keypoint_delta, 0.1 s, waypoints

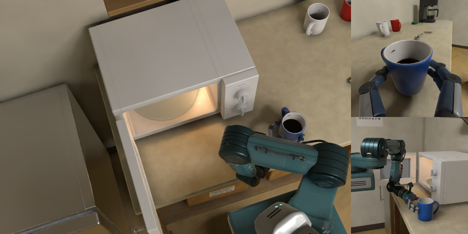R 276 1465 596, 65 23 72, 74 0 -67, 73, tips 0 -46 123, 10 42 123, -10 41 123. Camera 1523, -7 91 41, 100 7 0

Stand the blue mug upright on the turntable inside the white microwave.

R500496501513500486485500512t500537493i500470496m500471496
